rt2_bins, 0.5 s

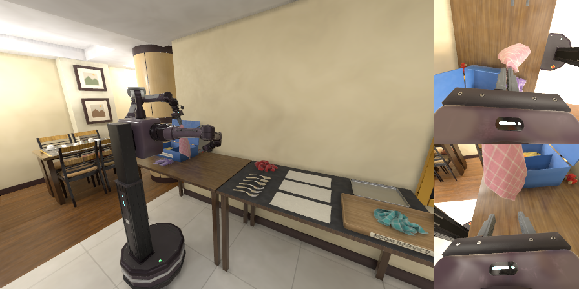R 473 -203 207, -1 87 -50, 100 1 0, 51. L 470 33 441, 17 -17 -97, -99 0 -17, 3. Base. Camera -634 -1132 656, 80 54 -26, 56 -83 -3

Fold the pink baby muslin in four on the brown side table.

0 124 146 128 121 131 95 137 145 131 127 120 135 197 242 128 128 128
